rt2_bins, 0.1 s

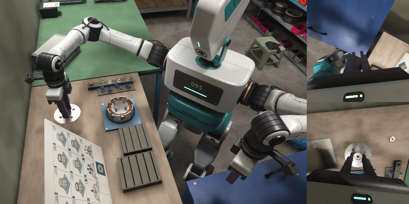R 462 -430 116, 1 -1 -100, -82 -57 0, 34. L 400 249 206, 0 0 -100, 99 -17 0, 20. Base. Camera 787 167 855, -58 -33 -74, -53 85 5

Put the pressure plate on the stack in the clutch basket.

0 111 137 128 128 128 132 254 128 128 128 128 128 128 215 128 128 128
